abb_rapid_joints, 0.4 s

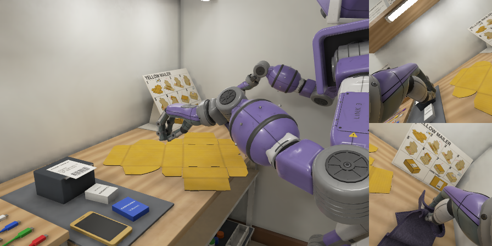R joints 52 52 -7 95 45 -75 15, 556 -413 883, 0 0 -100, 99 -11 0, 0, tips 16 42 125, 21 58 126, 3 56 126, -13 49 121. L joints 17 60 6 136 17 -52 48, 499 300 955, 53 0 -85, -85 0 -53, 0, tips 15 -41 124, 22 -51 126, 4 -50 125, -12 -51 122. Torso joints 397. Base. Camera 84 930 1214, 48 -83 -28, -86 -50 0
T_ROB_R: MoveAbsJ [52.2,51.8,-6.8,95.4,45.4,-75.5,14.8], vmax, fine, tool0;
T_ROB_R: g_MoveTo 0.2;
T_ROB_R: Set_thumb [16.0,41.8,124.7];
T_ROB_R: Set_index [20.7,58.1,126.3];
T_ROB_R: Set_middle [3.3,55.9,125.6];
T_ROB_R: Set_ring [-12.8,48.9,121.2];
T_ROB_L: MoveAbsJ [16.8,59.7,5.7,135.7,17.2,-51.7,48.1], vmax, fine, tool0;
T_ROB_L: g_MoveTo 0.0;
T_ROB_L: Set_thumb [14.8,-41.4,123.9];
T_ROB_L: Set_index [21.6,-51.2,125.7];
T_ROB_L: Set_middle [4.4,-49.5,125.2];
T_ROB_L: Set_ring [-12.3,-50.9,121.8];
Set_torso [396.9];
Set_base [0.0,0.0,0.0];

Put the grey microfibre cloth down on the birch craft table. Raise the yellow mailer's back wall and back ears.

T_ROB_R: MoveAbsJ [56.6,44.8,-12.3,82.1,40.4,-66.8,10.1], vmax, fine, tool0;
T_ROB_R: g_MoveTo 0.0;
T_ROB_R: Set_thumb [20.9,82.6,100.6];
T_ROB_R: Set_index [19.4,32.5,113.5];
T_ROB_R: Set_middle [4.6,43.3,119.4];
T_ROB_R: Set_ring [-12.8,49.6,121.2];
T_ROB_L: MoveAbsJ [16.8,59.7,5.8,135.6,17.2,-51.7,48.1], vmax, fine, tool0;
T_ROB_L: Set_thumb [15.7,-44.4,123.0];
T_ROB_L: Set_index [20.9,-49.0,124.8];
T_ROB_L: Set_middle [4.4,-49.4,124.5];
T_ROB_L: Set_ring [-12.3,-51.6,121.7];
Set_base [0.3,0.1,0.0];
